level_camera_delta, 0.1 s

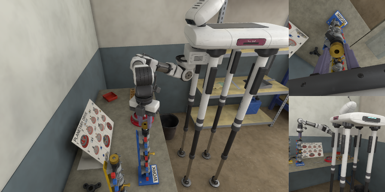R -11 451 482, 0 100 -1, 90 0 -44, 31. Base. Camera 845, -2 54 84, 100 3 0

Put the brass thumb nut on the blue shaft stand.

R500505500500500500490 B500500500
